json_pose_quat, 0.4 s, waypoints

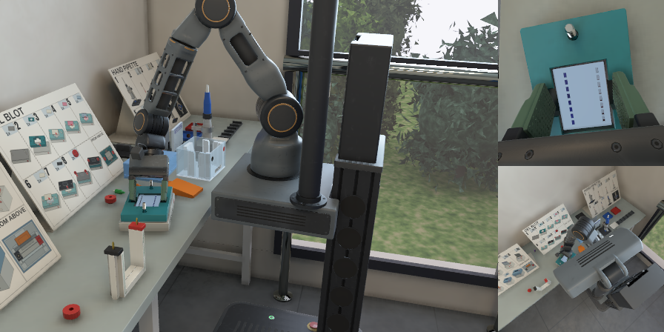R 341 216 58, -15 48 -86, 94 33 2, 66. Base. Camera -199 1250 605, 24 -90 -37, -96 -27 4
{"arm": {"position": [0.341, 0.216, 0.058], "rotation": [0.209, -0.556, -0.789, -0.157], "gripper": 0.066}, "base": [0.000, 0.000, 0.000]}

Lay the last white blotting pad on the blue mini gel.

{"arm": {"position": [0.341, 0.214, 0.075], "gripper": 0.073}}
